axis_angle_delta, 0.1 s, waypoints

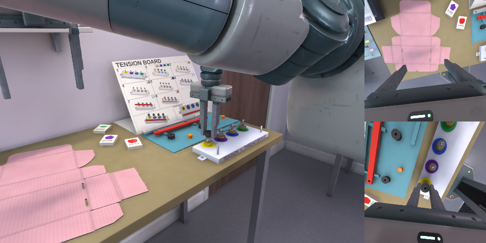R 436 21 62, 0 0 -100, -95 -30 0, 28. L 471 473 271, 0 0 -100, 0 -100 0, 128. Base. Camera -106 539 380, 75 -56 -35, -60 -80 0

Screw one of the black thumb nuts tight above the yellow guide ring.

right position: 0.0 0.1 0.0; rotation: 0.00 0.00 -1.00 37.0; gripper: 0.0
left position: 0.0 -0.1 0.0; rotation: 0.77 -0.64 -0.05 0.1
base: 0.0 0.0 0.0
